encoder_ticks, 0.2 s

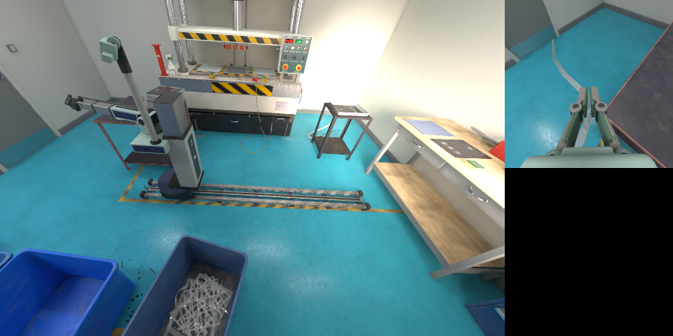R joints 10 93 155 132 -39 -52 -130, 909 -264 918, 54 -60 -59, -74 -67 1, 4. Torso joints 526. Base. Camera -849 1324 1744, -1 -72 -69, -100 -3 5
2160,3102,155,132,1604,1452,574,4,526,0,0,2048

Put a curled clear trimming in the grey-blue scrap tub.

2106,3106,152,129,1636,1466,538,0,526,0,0,2048
